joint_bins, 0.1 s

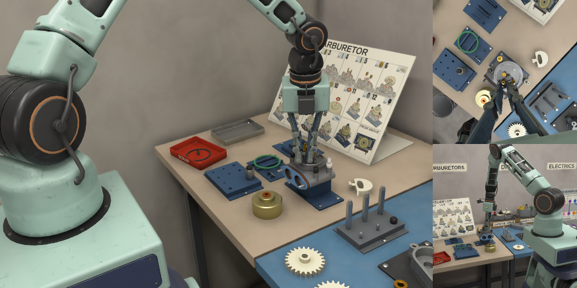R joints 59 47 -28 96 36 43 109, 154 -532 128, 8 -5 -100, -57 -83 0, 12. Torso joints 435. Base. Camera -539 -2 610, 81 -37 -46, -45 -89 -9

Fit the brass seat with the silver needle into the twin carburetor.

129 126 128 128 127 131 127 23 128 128 128 128
